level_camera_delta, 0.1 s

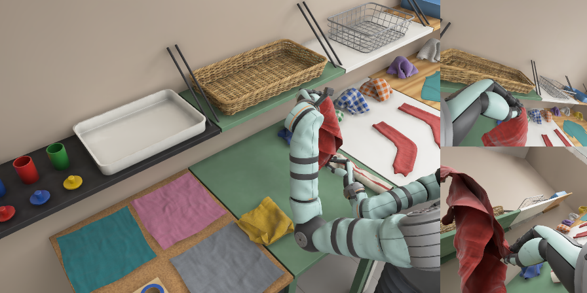R 307 856 924, -83 -5 55, 53 -37 76, 0, tips 11 33 105, 17 40 105, 2 40 106. L 259 599 912, 77 34 54, 58 0 -81, 0, tips 12 -35 104, 19 -40 105, 4 -37 103. Base. Camera 1028, -3 65 76, 100 4 0

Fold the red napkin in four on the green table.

R501500499500500500500t504522491i499486494m502493496 L500500500500500500500t503481492i496512495m500503498 B500500500
